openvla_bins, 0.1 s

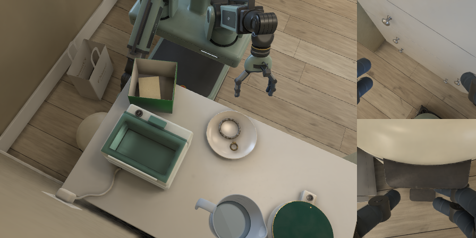R -310 -22 1566, -27 70 66, -85 -50 18, 36, tips 0 -27 146, 12 26 147, -12 26 147. L 266 -96 1015, 3 78 63, -99 9 -6, 99, tips 0 59 146, 12 -58 147, -12 -58 146. Camera 1797, 3 -36 -93

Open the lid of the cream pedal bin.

127 125 115 131 130 127 71 128 128 128 128 128 128 128 128 128 128 128 128 128 128 128 202 128 128 128 128 128 128 128 128 128
